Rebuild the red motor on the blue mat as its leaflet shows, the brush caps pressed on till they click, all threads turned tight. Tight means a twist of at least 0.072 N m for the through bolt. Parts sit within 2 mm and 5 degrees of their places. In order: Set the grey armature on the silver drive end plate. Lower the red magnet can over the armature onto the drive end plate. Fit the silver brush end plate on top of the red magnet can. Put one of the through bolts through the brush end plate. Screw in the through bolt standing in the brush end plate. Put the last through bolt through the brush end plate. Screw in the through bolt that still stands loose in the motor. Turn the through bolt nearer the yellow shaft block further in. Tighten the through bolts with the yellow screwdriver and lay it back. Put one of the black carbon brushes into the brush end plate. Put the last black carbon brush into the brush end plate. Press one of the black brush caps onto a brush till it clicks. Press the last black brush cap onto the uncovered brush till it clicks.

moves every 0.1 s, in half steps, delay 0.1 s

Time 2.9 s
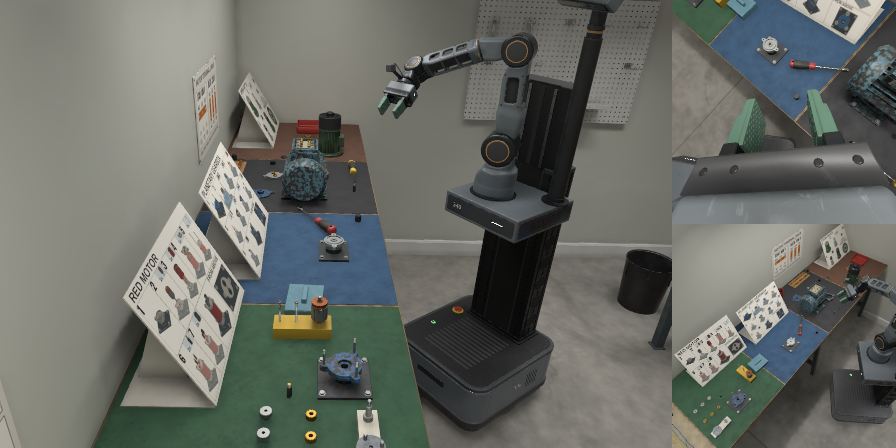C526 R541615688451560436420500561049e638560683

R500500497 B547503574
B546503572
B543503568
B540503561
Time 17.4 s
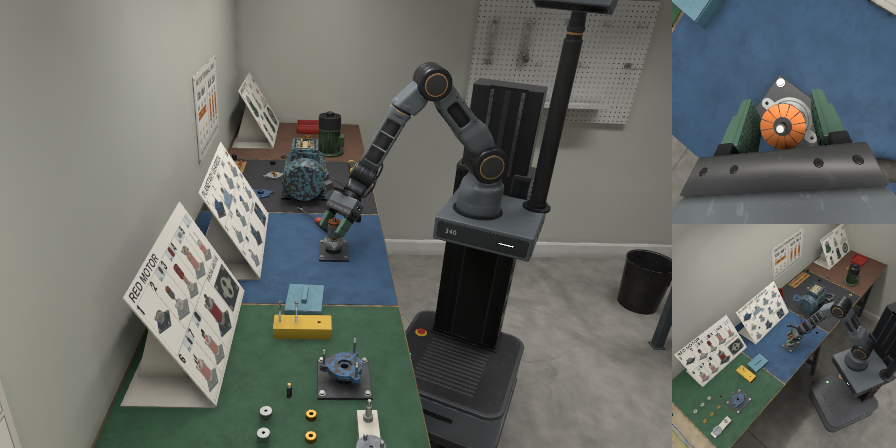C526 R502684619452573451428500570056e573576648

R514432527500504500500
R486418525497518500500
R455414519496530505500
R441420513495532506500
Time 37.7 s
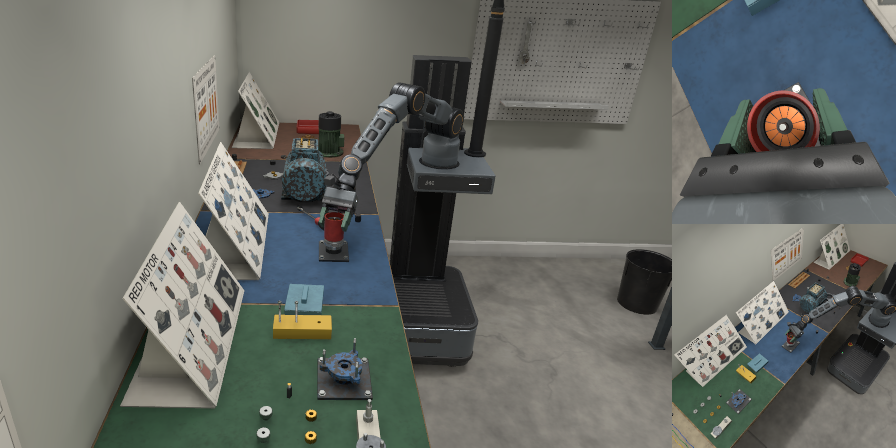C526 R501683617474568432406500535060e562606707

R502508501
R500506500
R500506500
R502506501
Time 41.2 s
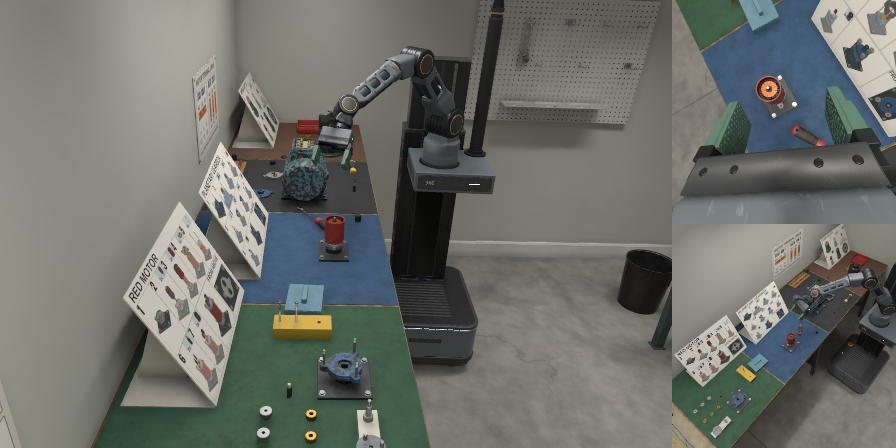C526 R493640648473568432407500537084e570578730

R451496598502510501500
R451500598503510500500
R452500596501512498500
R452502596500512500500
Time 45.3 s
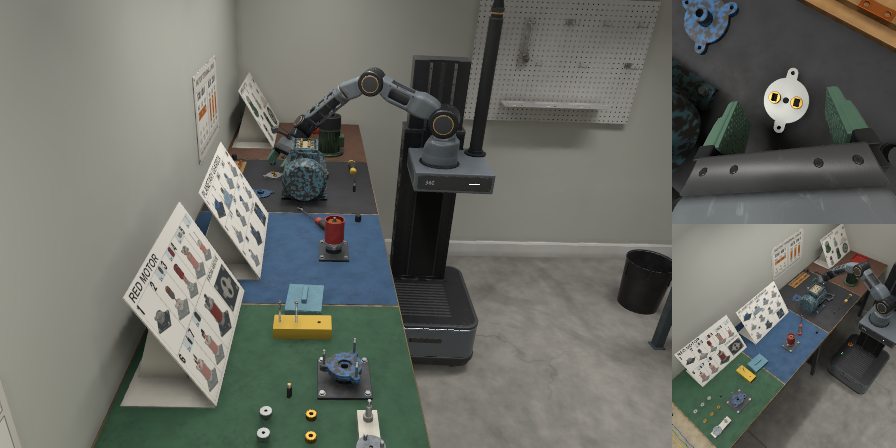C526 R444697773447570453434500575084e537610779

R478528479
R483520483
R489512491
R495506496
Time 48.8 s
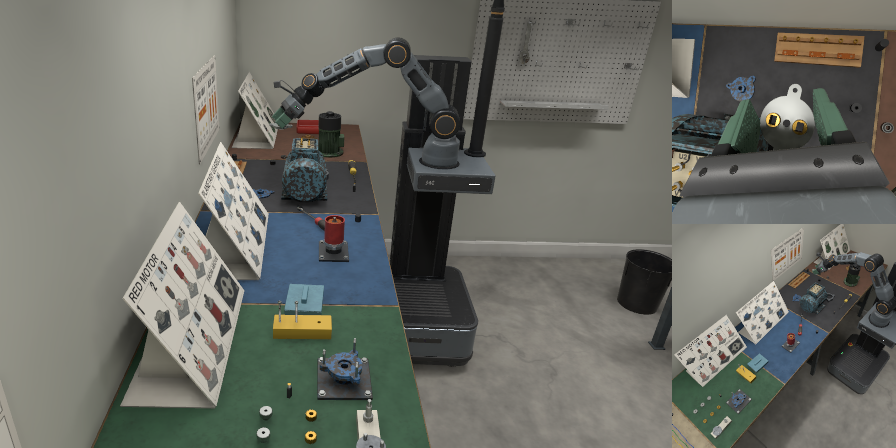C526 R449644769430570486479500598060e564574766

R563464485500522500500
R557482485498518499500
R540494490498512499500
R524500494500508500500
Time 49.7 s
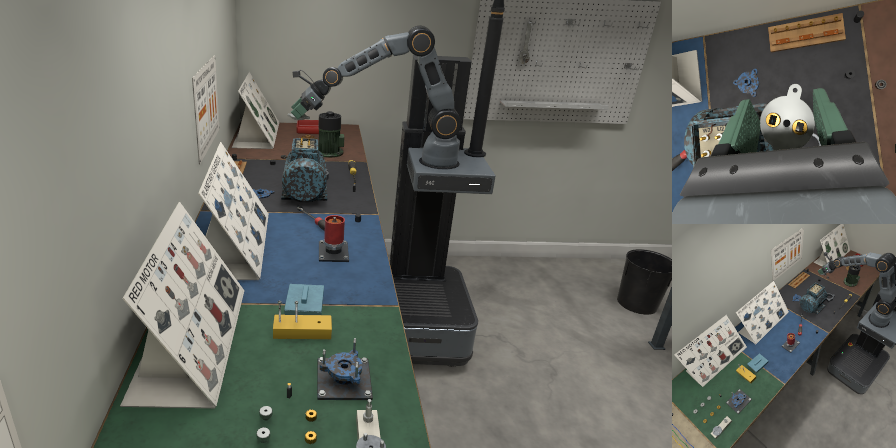C526 R464637765429570498497500600060e577566762

B506500507
B516500520
B527501536
R501500493 B537502549
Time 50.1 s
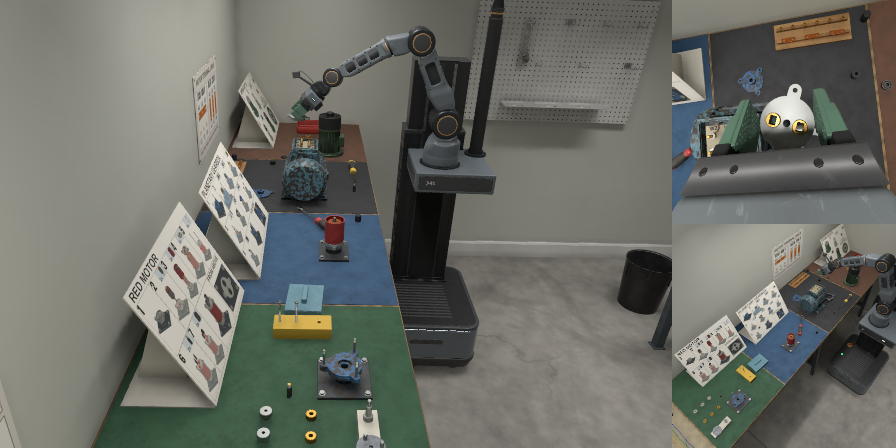C526 R464637755429570495493500600060e578566754

B545502558
B551503564
B555504570
B556504571
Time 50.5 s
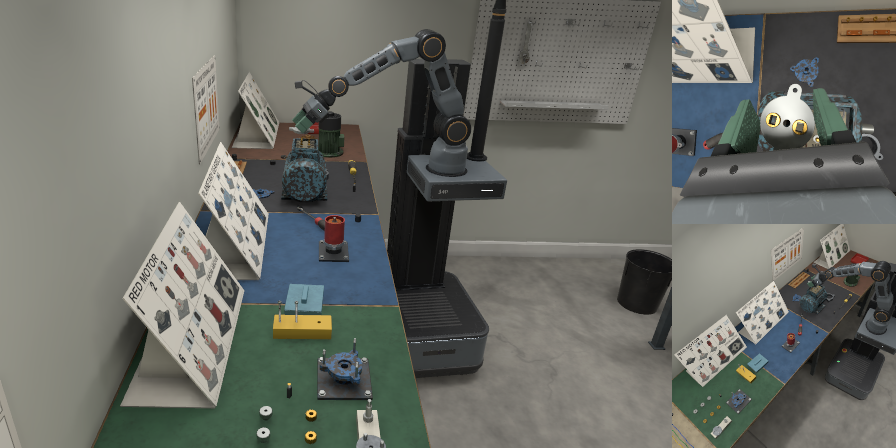C526 R474637700432570480471500596060e585566726

B555503567
B552503562
B546503556
B538502547
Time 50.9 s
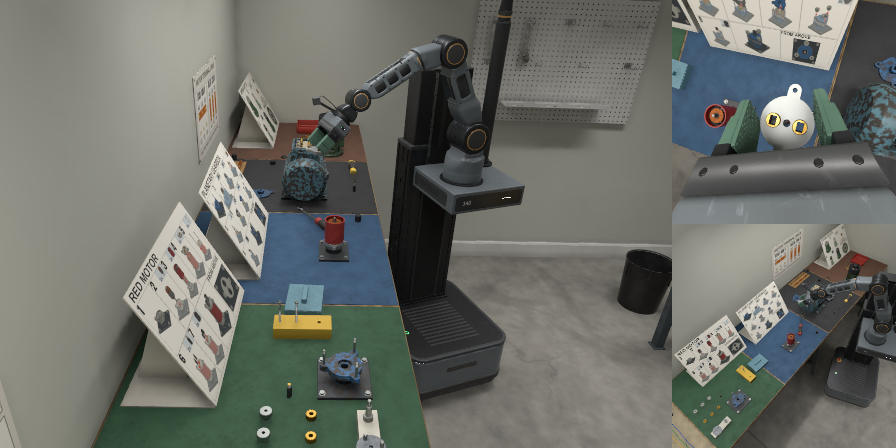C526 R494637652437570467453499588060e597566700

B528501533
R499498504 B517501520
hold
B504500497
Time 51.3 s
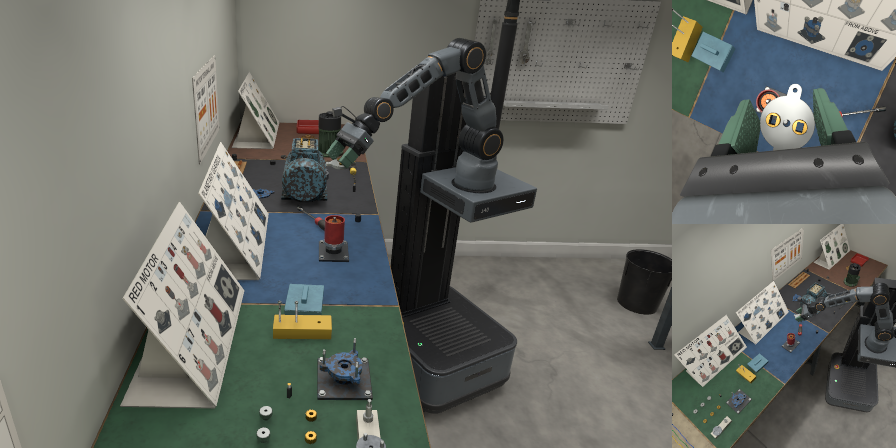C526 R504637636440570462447499585060e603566691

R497500503 B509500490
B517500485
B524500478
B530500471
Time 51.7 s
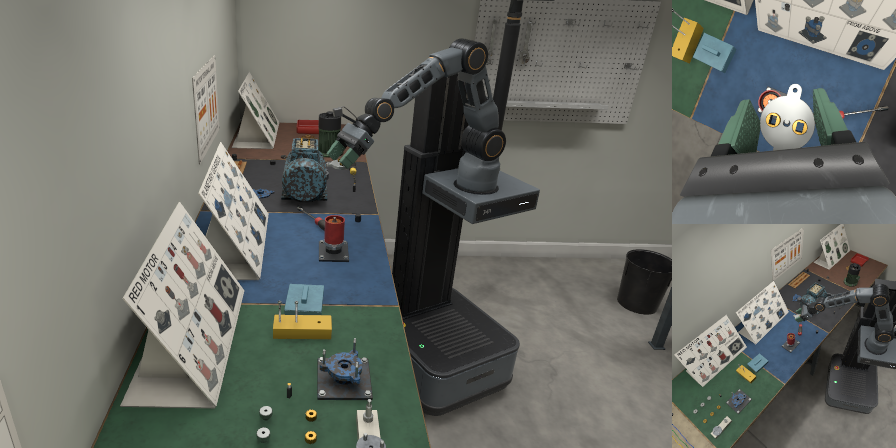C526 R503637635439570464449500586060e605566685

R500500500 B536499464
B542499459
B547498454
B552498450
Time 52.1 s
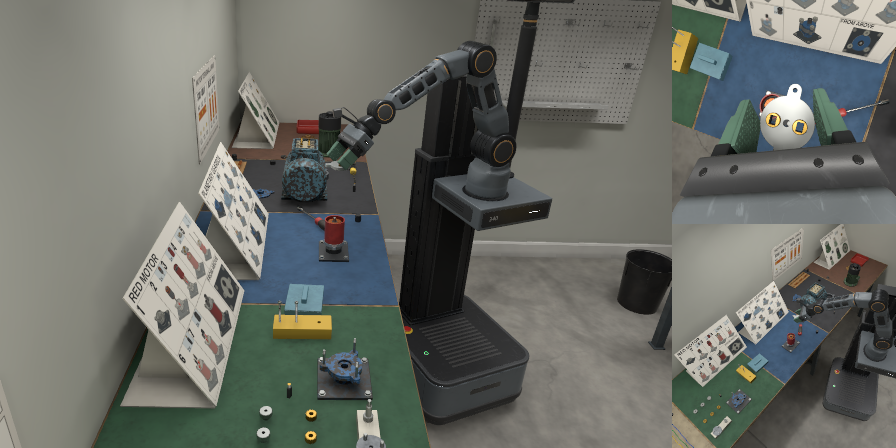C526 R503637633435570471459500591060e609567671

B557497446
R500500500 B561497444
B564496440
B567496438
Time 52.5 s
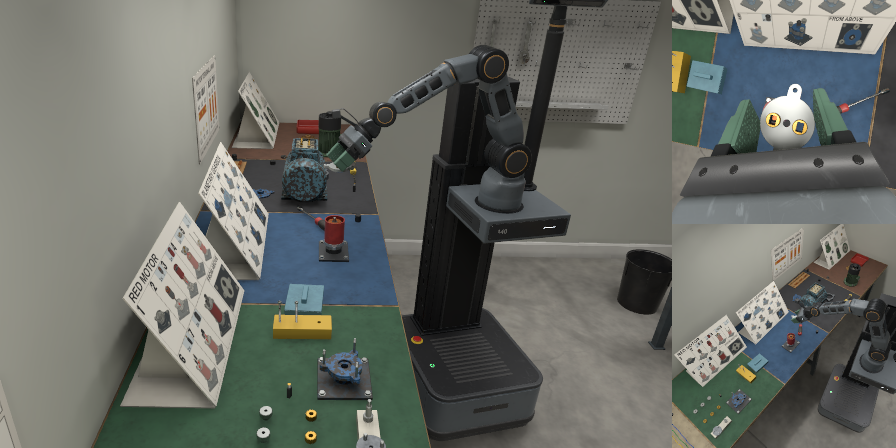C526 R501637631431570484477500597060e612567650

B569495437
B570495437
B570495436
B571495438
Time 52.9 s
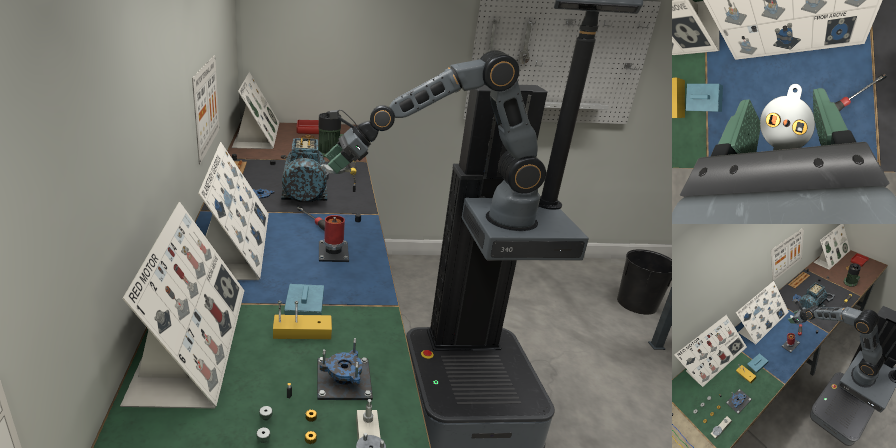C526 R498637629429570498497500600060e611567625

B571495438
B569495439
B567496441
B565496444
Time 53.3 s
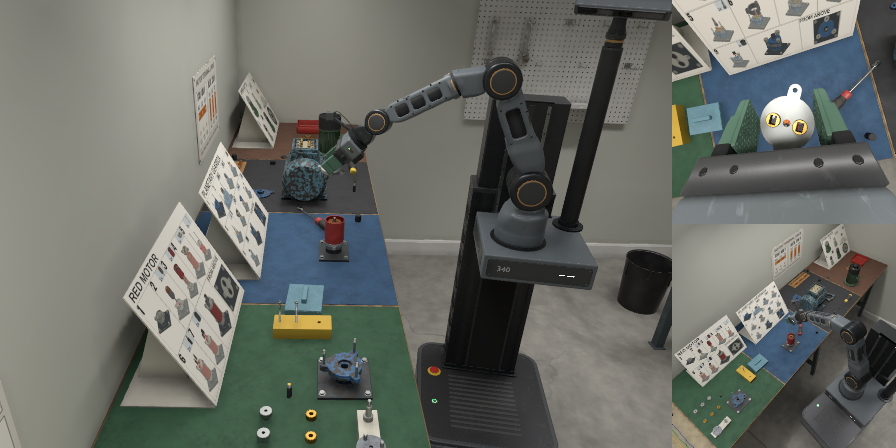C526 R495637627430570511514500599060e605567601

B562496445
B558496447
B553497454
B549497459
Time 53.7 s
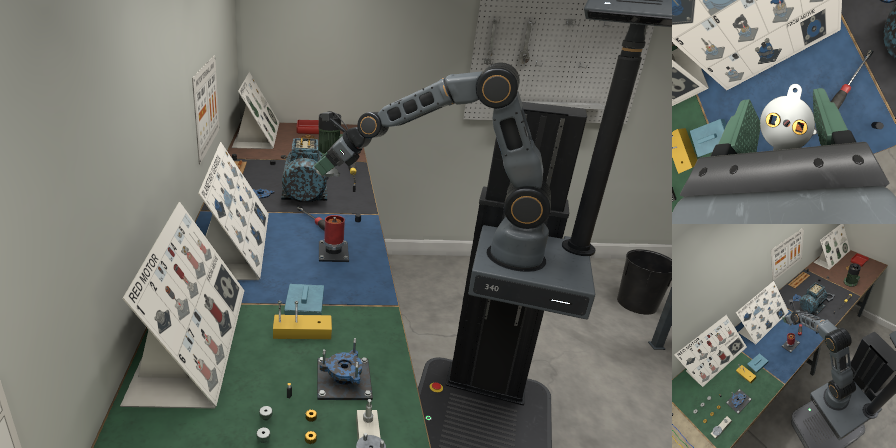C526 R493637625432570522531500595060e597567581

B544498462
B539498466
B533498472
B526498477
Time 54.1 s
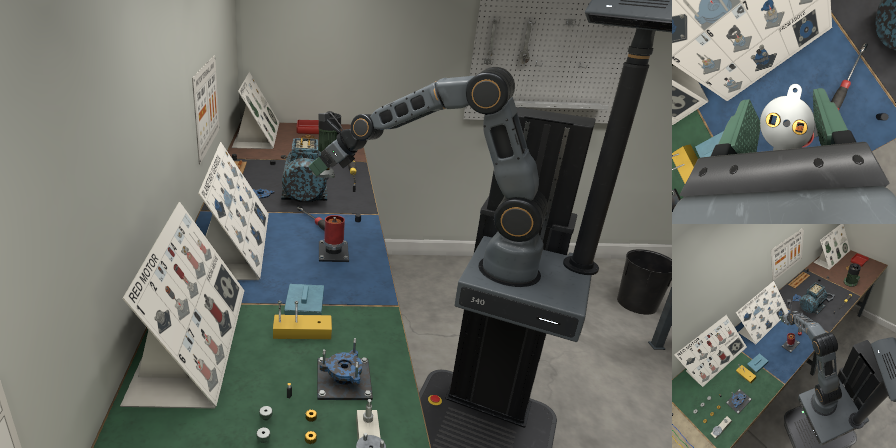C526 R490637624436570530542500591060e589567569

R500498500 B520499485
B513499492
B506499497
R502500501
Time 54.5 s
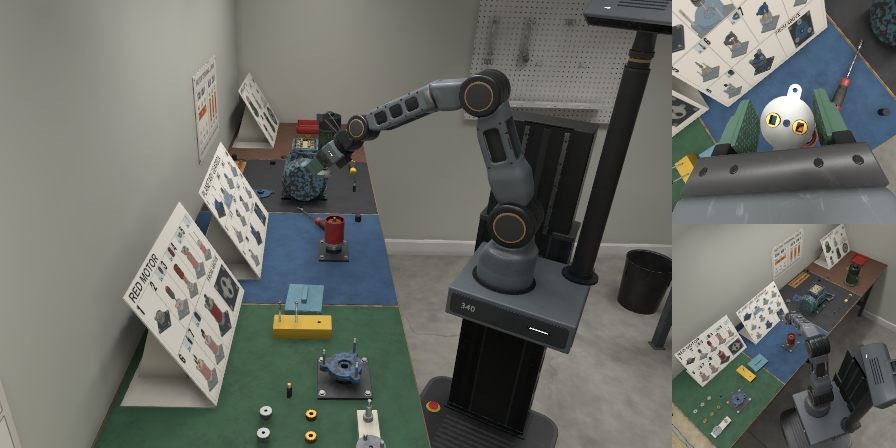C526 R489637623437570533546499589060e586566564

hold
hold
B500500500
R501504498504498498500
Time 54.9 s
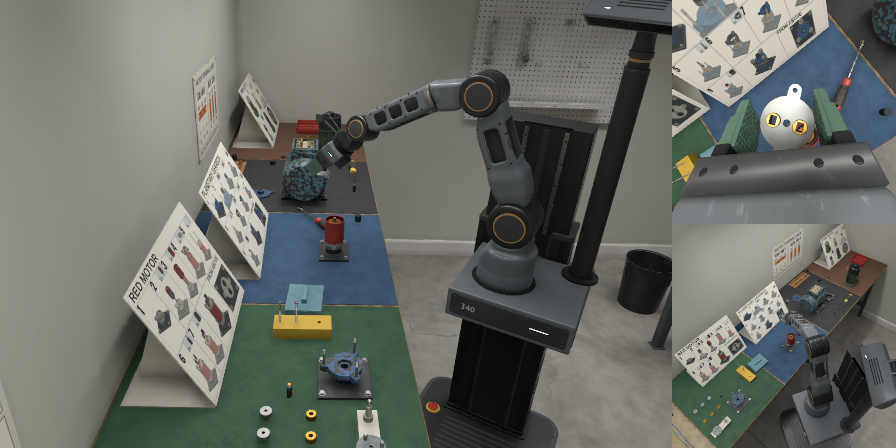C526 R489637623437570533546500589060e586566565

R505508497508494499500
R509514492514492499500
R513520490518490500500
R517532483521496510500
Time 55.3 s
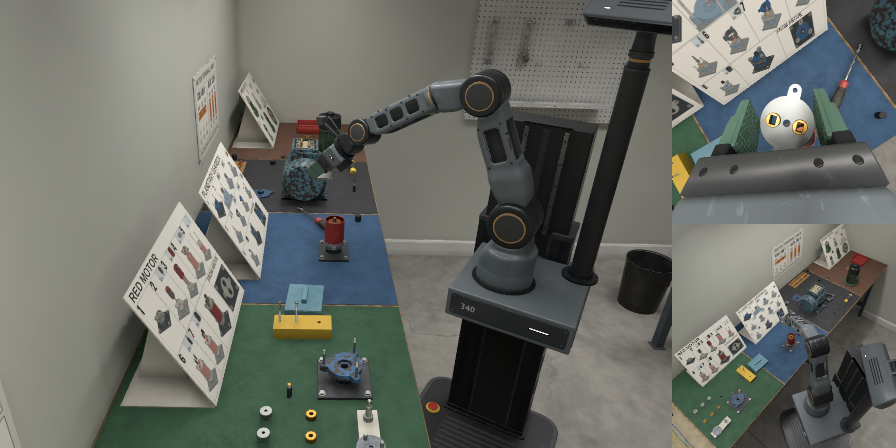C526 R490640621436568536542492591060e587566564

R521540481519504518500
R523538483506514518500
R521534484494524513500
R522534487489530509500
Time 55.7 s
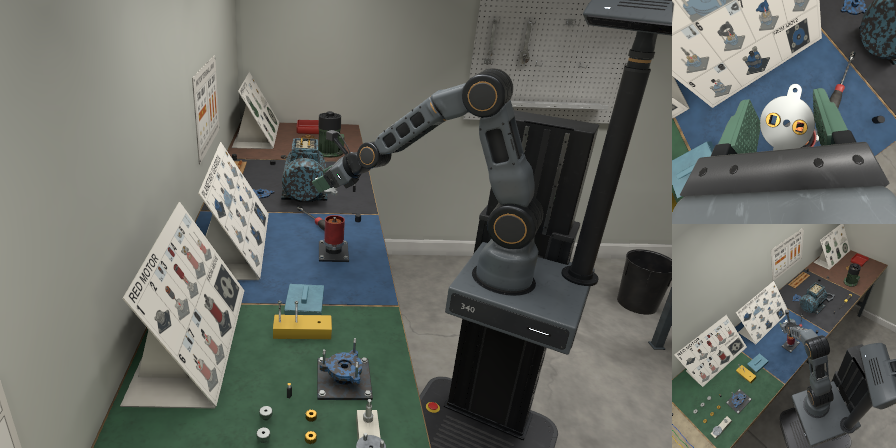C526 R495648618431557545549489587060e587566562

R520534488488532505500
R520532488487532502500
R522532490489532501500
R522532490490532499500
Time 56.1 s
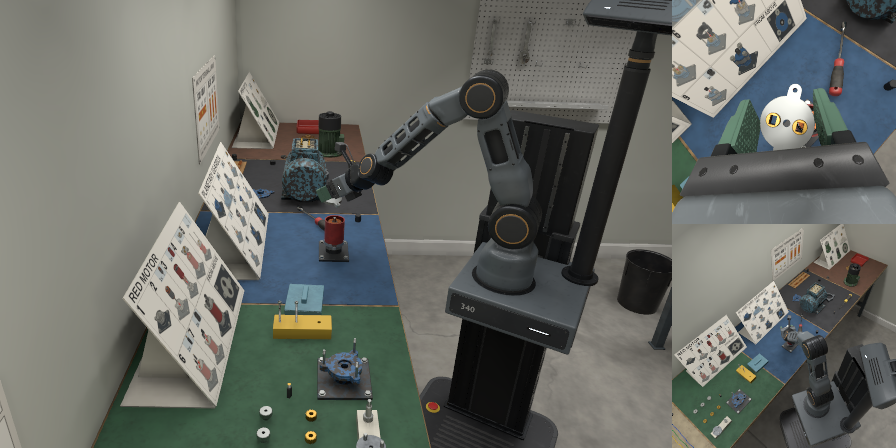C526 R500656615443559557571499571060e584567561

R522532487490534497500
R522530487491534495500
R520528488490532494500
R518526489490528494500
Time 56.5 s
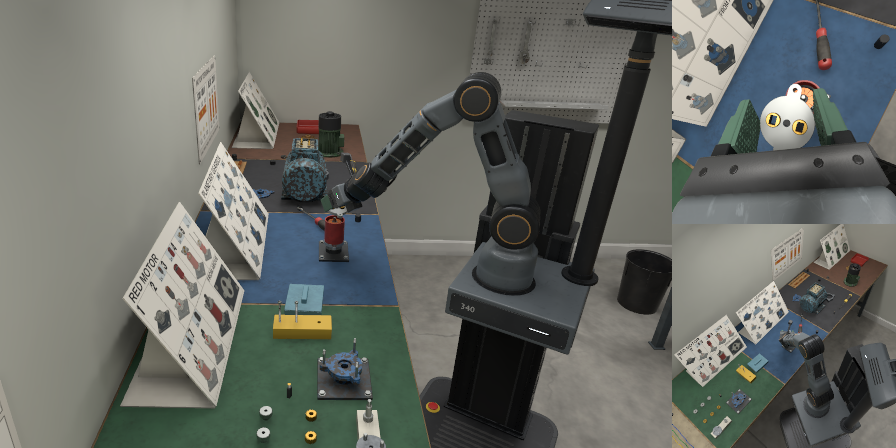C526 R505663612461565565586501551060e579568560

R515522492491522492500
R511516493492516494500
R507510495494512498500
R503504497
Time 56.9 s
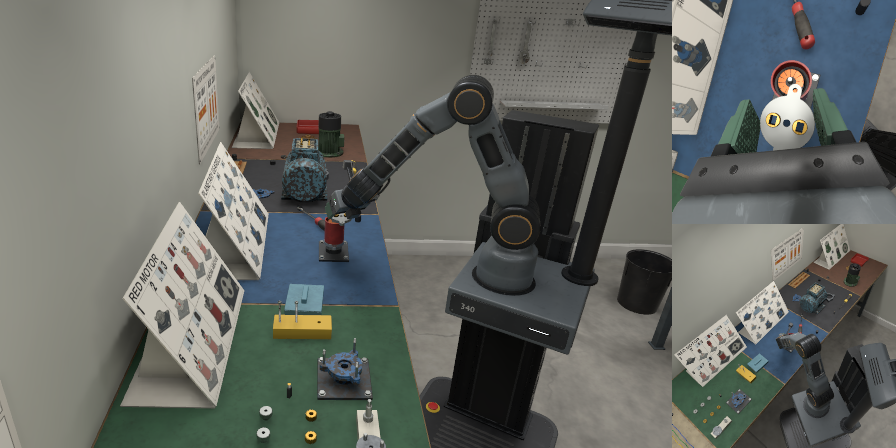C526 R507667610472570565592500540060e577570559

R501500498500502500500
hold
hold
R498500509
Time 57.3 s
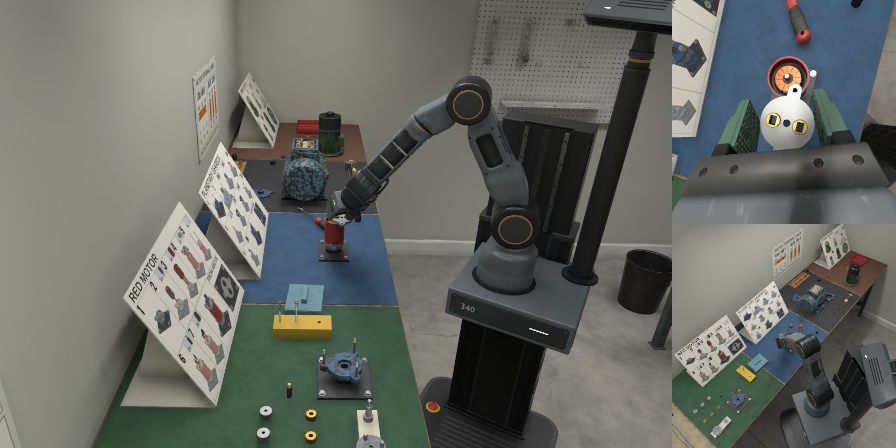C526 R507667610473571566593500538060e577570559

R493502520
R490504536
R485504548
R483504551
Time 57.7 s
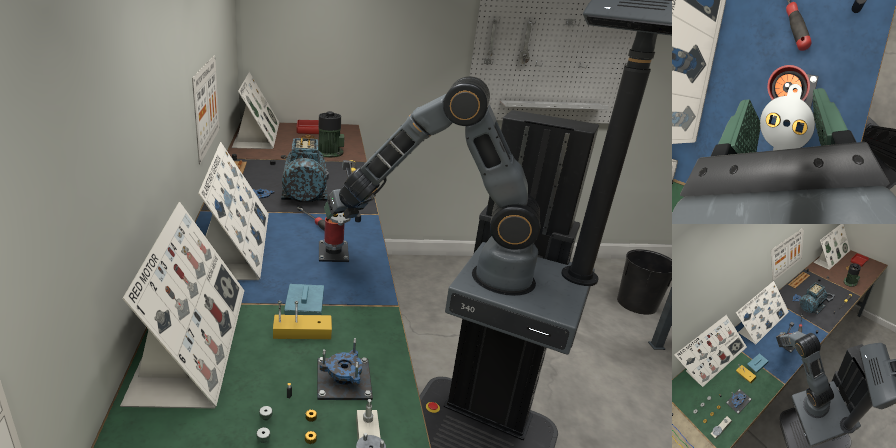C526 R506668616473571565593500538060e574572563

R484506547
R488510532
R496512517
R499506504
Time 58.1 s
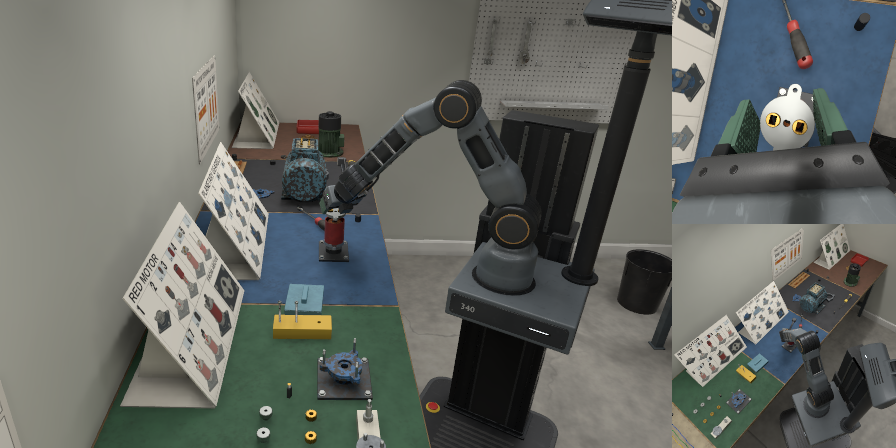C526 R503670625473571565593500538060e571574567

hold
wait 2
R500500500
R500504500
R500508500
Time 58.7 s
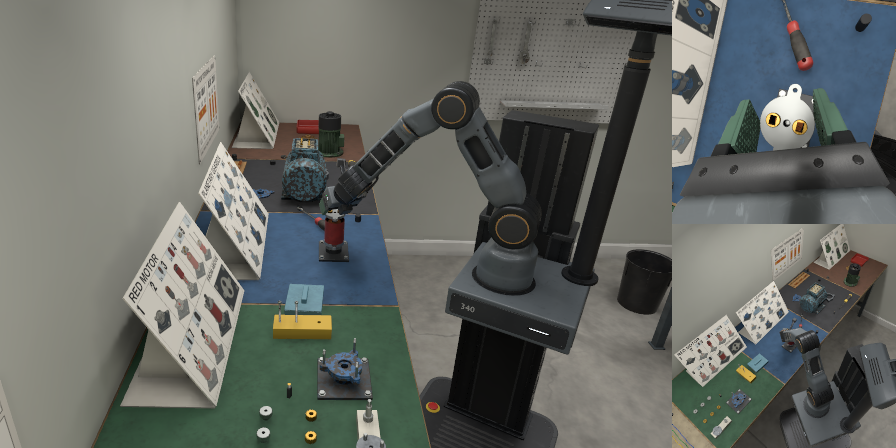C526 R503671625473571566593500538060e571575567

R500510500
R500510500
R500510500
R500510500
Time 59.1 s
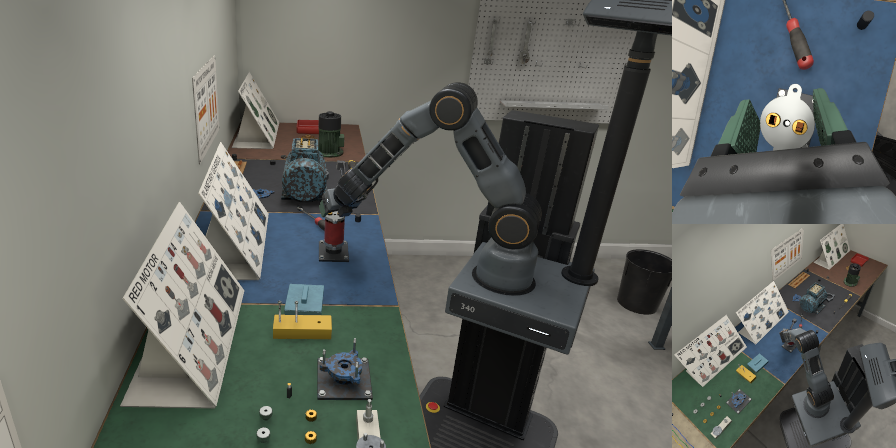C526 R503673625473571566593500538060e569576567

R501510498
R500510500
R498510499
R498512499
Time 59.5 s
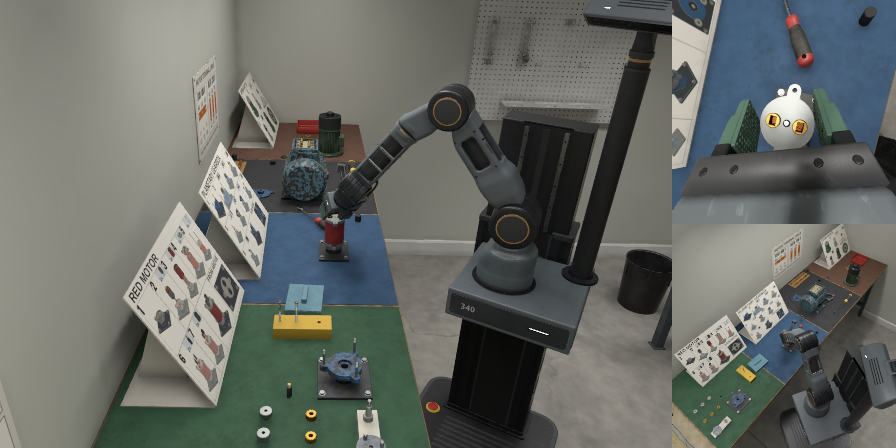C526 R503674625473570566593500538060e568576568

R500500500500500500500
hold
hold
R500500500
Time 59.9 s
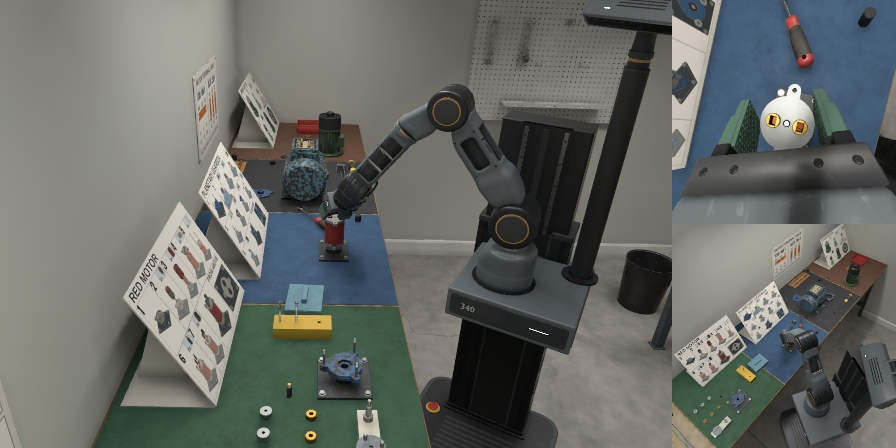C526 R503674625473570566593500538060e569576568

hold
hold
R500500500500500500518
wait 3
R498500499
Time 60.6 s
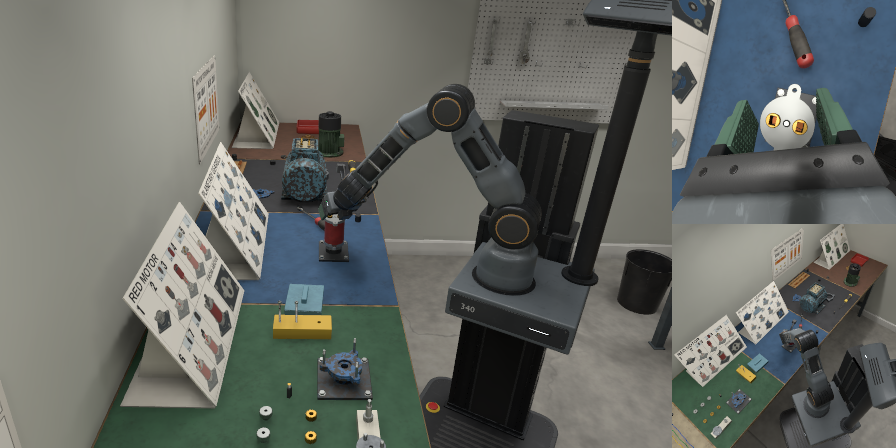C526 R503674625473570566593500538075e569576568

hold
R500500500
hold
hold
R504488493
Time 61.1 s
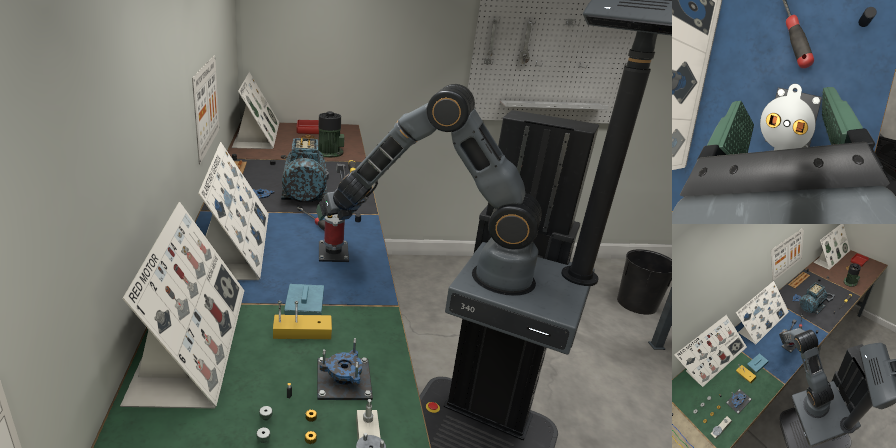C526 R503674625473570566593500538078e568576568

R506476484500498500460
R506458474502494501460
R506448468503490503460
R499450467507480504500
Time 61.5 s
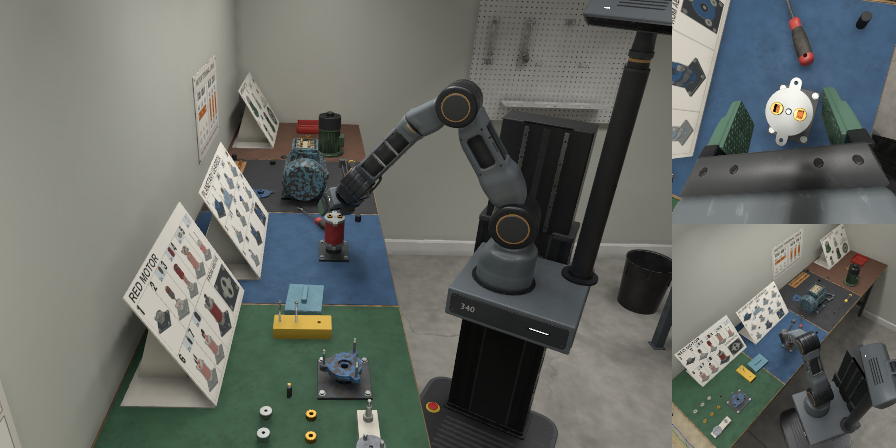C526 R504666620470569566591500542068e575571563

R492460467510470506460
R486470464509466505463
R485478459509464502500
R484488455507462501500
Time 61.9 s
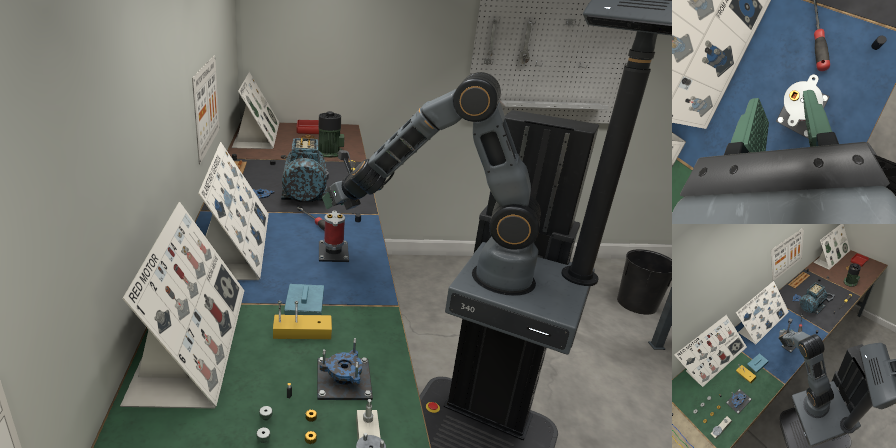C526 R501658612452563561578499563034e582567559

R483496452506462500500
R485500450505464497500
R485500450504464495500
R485500450504462495500
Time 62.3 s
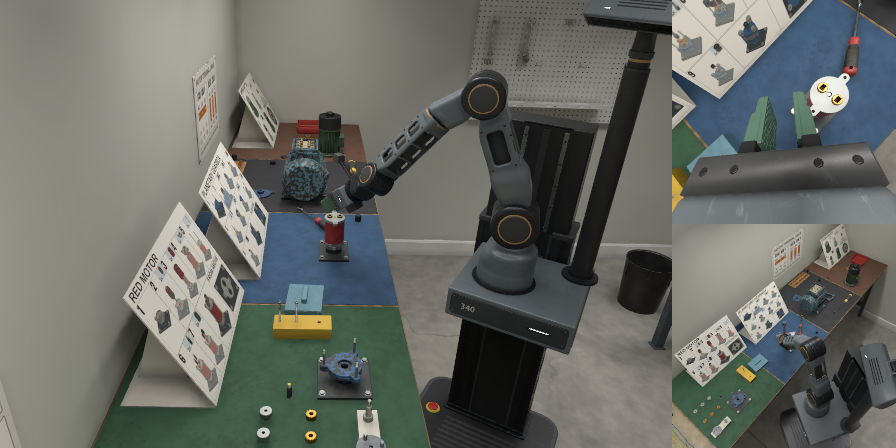C526 R498658601438562547557495582022e585566557

R485500450505462494500
R484500447505464491500
R484500447505464491500
R486500449505464491500
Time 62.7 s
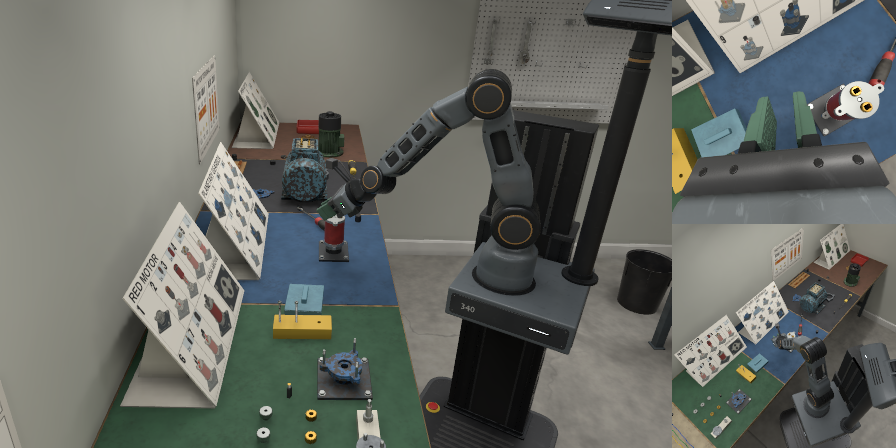C526 R494658589430565531531489594022e586565556

R487502447506466490500
R485502443500472484500
R487502441494480479500
R488502440493482478500
